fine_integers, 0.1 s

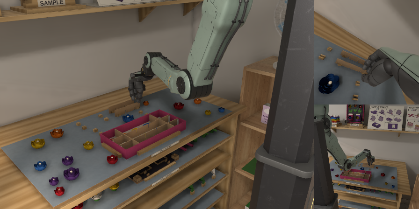R 682 -263 940, 7 -3 -100, 94 -33 7, 14, tips 19 40 148, 30 73 150, 8 73 150, -13 48 79. Base. Camera -256 697 1506, 59 -70 -41, -77 -64 0
68188,-26337,94023,25181,17762,589,1392,1936,3967,14818,3036,7274,14983,797,7265,14974,-1336,4839,7938,0,0,0

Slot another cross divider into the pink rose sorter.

70442,-26842,93810,23903,19493,652,1418,1939,3889,14800,3032,7268,14984,796,7270,14971,-1338,4837,7948,15,0,1
